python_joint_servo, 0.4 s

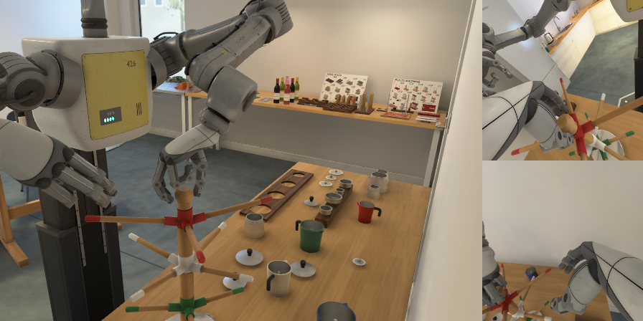R joints -20 80 30 111 -70 56 -155, 464 -401 492, 5 64 -77, 100 -9 -1, 58, tips 13 14 134, 26 88 136, 7 88 135, -11 43 71. L joints 109 25 -93 101 138 -41 -51, 457 -170 394, 0 1 -100, 58 82 1, 42, tips 14 -21 134, 26 -79 135, 7 -79 135, -11 -45 66. Torso joints 903. Base. Camera 905 -744 727, -45 83 -34, 87 49 2
right.servo_j([-0.347, 1.402, 0.526, 1.936, -1.230, 0.981, -2.708])
right.gripper.move(0.058)
right.move_thumb(0.013, 0.014, 0.134)
right.move_index(0.026, 0.088, 0.136)
right.move_middle(0.007, 0.088, 0.135)
right.move_ring(-0.011, 0.043, 0.071)
left.servo_j([1.905, 0.430, -1.630, 1.762, 2.403, -0.709, -0.885])
left.gripper.move(0.042)
left.move_thumb(0.014, -0.021, 0.134)
left.move_index(0.026, -0.079, 0.135)
left.move_middle(0.007, -0.079, 0.135)
left.move_ring(-0.011, -0.045, 0.066)
torso.move(0.903)
base.move(0.000, 0.000, 0.000)

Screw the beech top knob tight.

right.servo_j([-0.343, 1.406, 0.521, 1.933, -1.229, 0.979, -2.707])
right.move_thumb(0.012, 0.014, 0.134)
left.servo_j([2.369, 0.307, -2.096, 2.009, 2.548, 0.043, -0.245])
left.gripper.move(0.041)
left.move_thumb(0.014, -0.022, 0.134)
left.move_index(0.026, -0.078, 0.135)
left.move_ring(-0.011, -0.044, 0.068)
